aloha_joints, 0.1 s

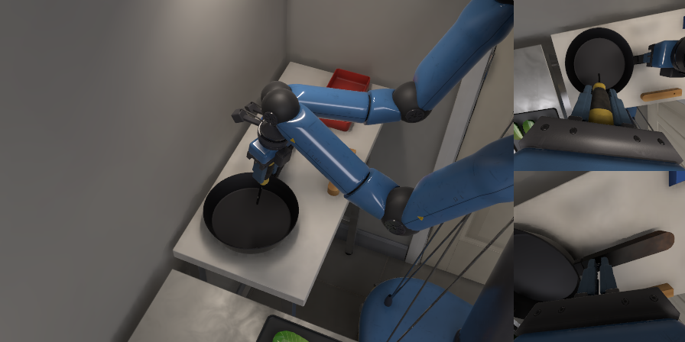R joints -6 17 82 0 -99 -149, 540 -169 64, 0 0 -100, -42 -91 0, 10. L joints -24 25 98 0 -114 167, 548 8 222, 15 -7 -99, -60 -80 -3, 30. Torso joints 845. Camera 429 885 1279, 10 -64 -77, -99 -13 -2
[-0.415, 0.441, 1.717, 0.005, -1.985, 2.919, 0.32, -0.103, 0.304, 1.425, -0.003, -1.733, -2.602, 0.10, 0.845]

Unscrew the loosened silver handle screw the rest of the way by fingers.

[-0.416, 0.440, 1.719, 0.005, -1.986, 2.919, 0.21, -0.100, 0.296, 1.439, 0.000, -1.730, -2.901, 0.26, 0.845]
